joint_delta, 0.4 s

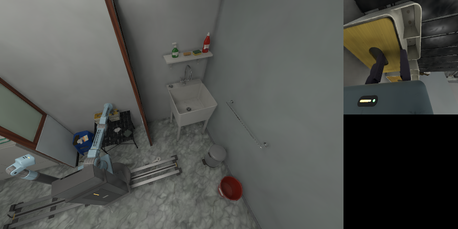R joints 24 87 13 11 -38 93 -128, 757 -277 565, 10 2 -100, -98 19 -9, 35. Torso joints 262. Base. Camera -623 -508 2057, 53 -28 -80, -46 -89 0

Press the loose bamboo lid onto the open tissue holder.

R503491503531508471515497 B500500500
